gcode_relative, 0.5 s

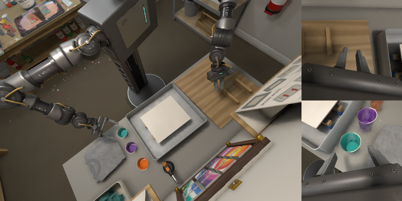R 285 -511 89, 65 29 -71, 41 -91 0, 84. L 653 71 145, 49 -30 -82, -51 -86 0, 24. Base. Camera 645 -405 915, -33 21 -92, 78 62 -14

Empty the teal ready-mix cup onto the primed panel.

T1 G91 G1 X20.4 Y8.7 Z-21.7
